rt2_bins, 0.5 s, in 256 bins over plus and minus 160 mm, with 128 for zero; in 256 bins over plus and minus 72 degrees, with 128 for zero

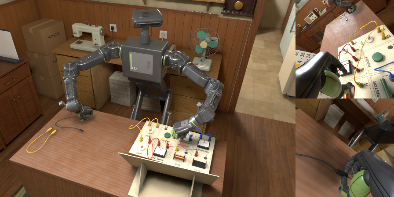R 426 -270 799, 0 -1 -100, -100 2 0, 1, tips 18 34 106, 19 57 107, 6 44 68, -10 40 60, -21 39 54. L 499 359 915, -2 -7 -100, -24 97 -6, 12, tips 15 -28 124, 16 -66 125, 6 -43 74, -10 -40 66, -21 -39 59. Base. Camera 1437 487 1827, -78 -25 -58, -32 95 1

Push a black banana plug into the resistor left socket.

0 128 128 146 128 128 128 255 128 130 127 128 127 127 128 128 125 128 129 126 127 128 126 128 128 128 128 128 128 223 128 128 128 128 128 128 128 128 128 128 128 128 128 128 128 128 128 128
